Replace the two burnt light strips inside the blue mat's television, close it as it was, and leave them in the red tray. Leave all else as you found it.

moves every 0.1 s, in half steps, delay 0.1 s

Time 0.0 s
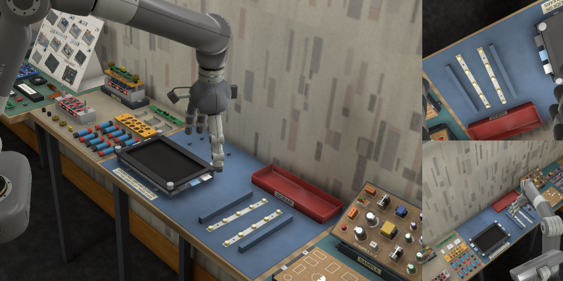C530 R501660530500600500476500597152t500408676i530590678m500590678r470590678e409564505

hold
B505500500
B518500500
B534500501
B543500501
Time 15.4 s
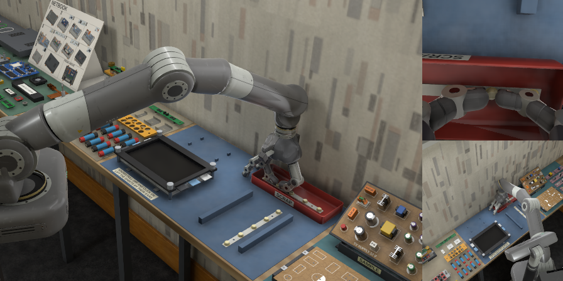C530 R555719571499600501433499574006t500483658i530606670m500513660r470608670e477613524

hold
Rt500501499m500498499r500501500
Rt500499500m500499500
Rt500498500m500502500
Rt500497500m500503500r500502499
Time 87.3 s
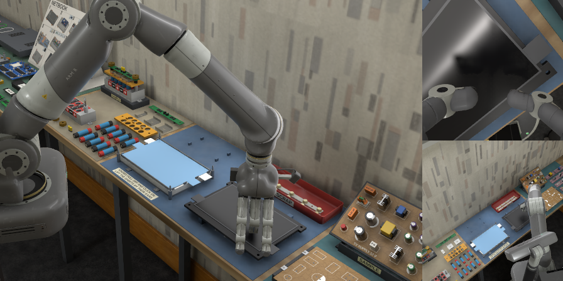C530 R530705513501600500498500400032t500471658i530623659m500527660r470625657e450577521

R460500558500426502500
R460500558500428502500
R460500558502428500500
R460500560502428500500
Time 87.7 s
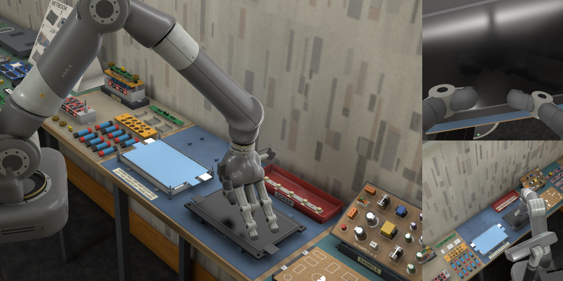C530 R520705526500600499553499415032t500471658i530623659m500527660r470625657e444573521

R458500558500428500500
R460500558500428502500
R460500558500428502500
R460500558500428500500
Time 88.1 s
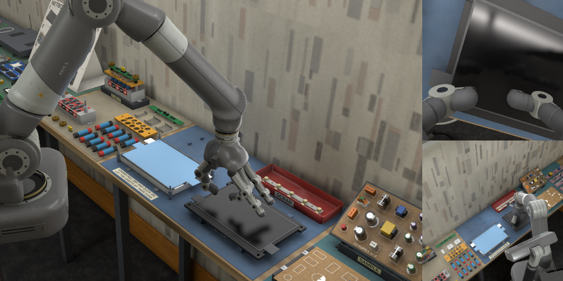C530 R511705539501600500590499457032t500471658i530623659m500527660r470625657e440570521

R460500560500428500500
R458500558500428502500
R460500558500428502500
R462504556502430500500
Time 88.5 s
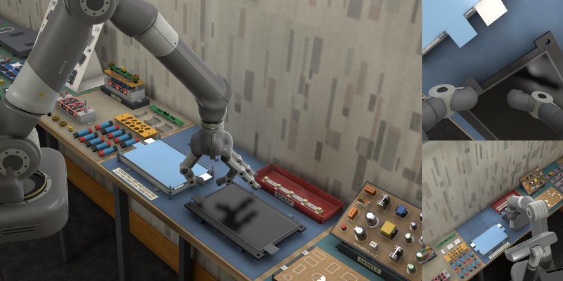C530 R501705554500600500598500520032t500471658i530623659m500527660r470625657e436568522

R464512552502436500500
R470526544500446502500
R476538536500456502500
R488532520500476500500
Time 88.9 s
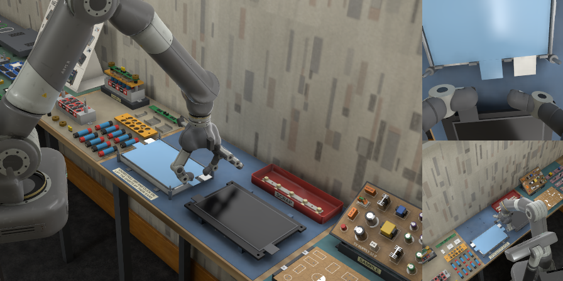C530 R494708564500600500581500559032t500471658i530623659m500527660r470625657e437569524

R494520504
R498516498
R500514498
R502508500
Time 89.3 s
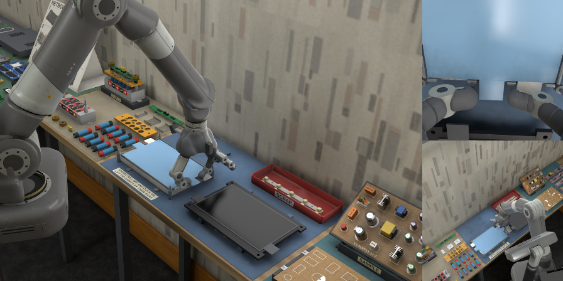C530 R493714567500600500574500567032t500471658i530623659m500527660r470625657e440572526

hold
hold
R500504498t500505500m500496501
hold
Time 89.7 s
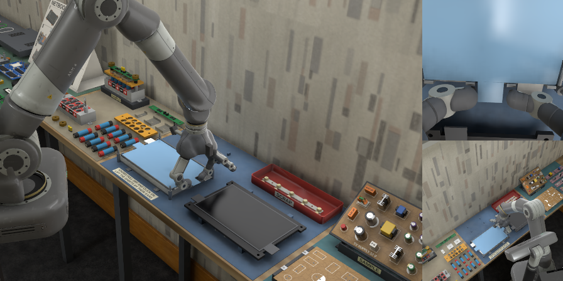C530 R493715567500600500574500567031t500471658i530623659m500526659r470625657e441572526

R500504498
Rt500499500m500496501
Rm500501501
Rt500501499i500500499m500496499r500498501
Ri500499501m500497499r500497503
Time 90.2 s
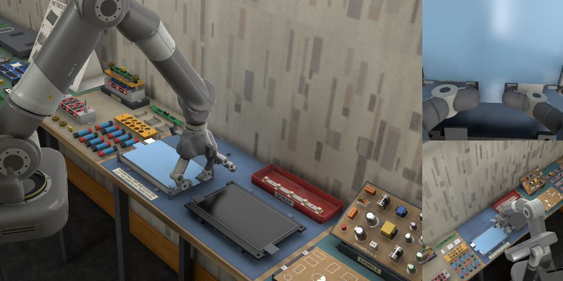C530 R493715567500600500574500567024t500474658i530622659m500521659r470624658e441572526

R500500500t500504499i500498501m500496499r500495504
R500488500r500494505
R502478496i500499500r500497502
R516482482i500496503m500496499r500502498
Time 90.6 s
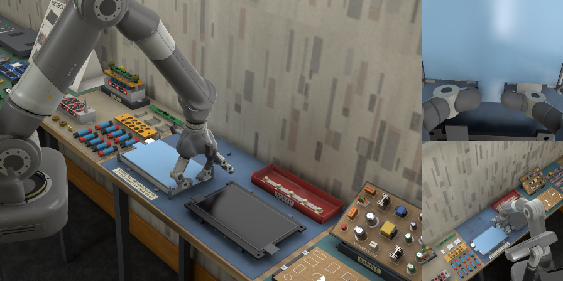C530 R493713566500600500574500567020t500476657i530620661m500519659r470614666e440571525

R534492462t500503499
R554502442500500500500r500505496e524508470
R566504428e532514464
R571502420e532516464
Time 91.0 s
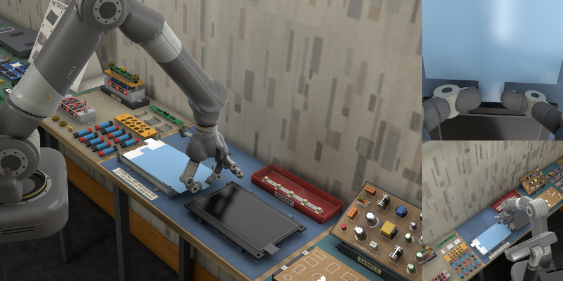C530 R502712557500600500574500567020t500476658i530616664m500519660r470615665e442572522

R571500420m500495498e532516464
R571500422e532518464
R571500420e532522466
R571500420e532524466
